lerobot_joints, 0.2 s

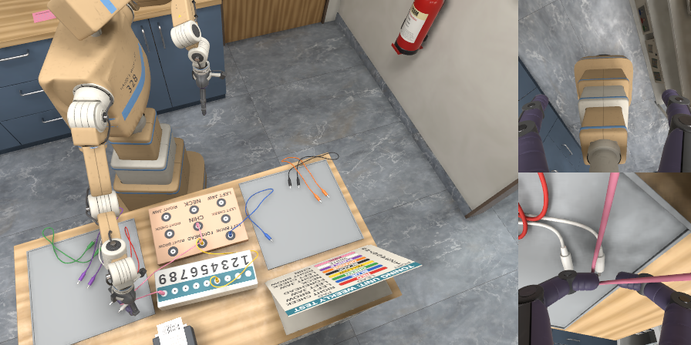R joints 3 39 63 76 -7 -103 -21, 121 -776 33, -21 -26 -94, 77 -63 0, 16, tips 0 -14 125, 0 19 130. L joints 118 -14 -102 78 -76 29 -87, 348 -17 187, 0 0 -100, 0 -100 0, 126, tips 0 75 146, 0 -74 147. Torso joints 530. Base. Camera 520 -963 1310, 3 48 -88, 100 0 3
{"right_j1.pos": 2.7, "right_j2.pos": 39.2, "right_j3.pos": 62.8, "right_j4.pos": 76.0, "right_j5.pos": -7.4, "right_j6.pos": -103.2, "right_j7.pos": -20.9, "right_grip.pos": 13, "right_thumb_x.pos": 0.0, "right_thumb_y.pos": -13.6, "right_thumb_z.pos": 124.9, "right_index_x.pos": 0.0, "right_index_y.pos": 19.1, "right_index_z.pos": 130.2, "left_j1.pos": 117.8, "left_j2.pos": -14.3, "left_j3.pos": -102.5, "left_j4.pos": 78.5, "left_j5.pos": -76.1, "left_j6.pos": 29.2, "left_j7.pos": -86.5, "left_grip.pos": 100, "left_thumb_x.pos": 0.0, "left_thumb_y.pos": 74.6, "left_thumb_z.pos": 146.0, "left_index_x.pos": 0.0, "left_index_y.pos": -74.0, "left_index_z.pos": 146.6, "t1.pos": 530.3, "forward.pos": 0.0, "left.pos": 0.0, "turn_left.pos": 0.0}

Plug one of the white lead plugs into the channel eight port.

{"right_j1.pos": 1.9, "right_j2.pos": 38.9, "right_j3.pos": 62.3, "right_j4.pos": 72.0, "right_j5.pos": -6.9, "right_j6.pos": -98.4, "right_j7.pos": -20.2, "right_grip.pos": 22, "right_thumb_x.pos": 0.0, "right_thumb_y.pos": -26.4, "right_thumb_z.pos": 133.2, "right_index_x.pos": 0.0, "right_index_y.pos": 19.0, "right_index_z.pos": 130.3, "left_j1.pos": 117.9, "left_j2.pos": -14.6, "left_j3.pos": -102.4, "left_j4.pos": 78.3, "left_j5.pos": -76.2, "left_j6.pos": 29.3, "left_j7.pos": -86.4, "left_grip.pos": 100, "left_thumb_x.pos": 0.0, "left_thumb_y.pos": 74.6, "left_thumb_z.pos": 146.0, "left_index_x.pos": 0.0, "left_index_y.pos": -74.0, "left_index_z.pos": 146.6, "t1.pos": 530.0, "forward.pos": 0.0, "left.pos": 0.0, "turn_left.pos": 0.0}
